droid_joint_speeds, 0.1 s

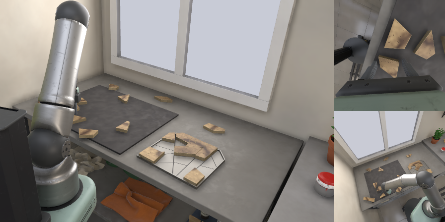R joints -2 32 26 111 -21 41 -57, 480 188 33, 0 0 -100, 99 13 0, 70. Torso joints 532. Base. Camera -553 -440 685, 87 17 -46, 22 -97 6

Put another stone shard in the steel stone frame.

[0.00, 0.01, 0.00, -0.01, -0.01, 0.00, 0.00, 0.36, 0.000, 0.000, 0.000, 0.00]
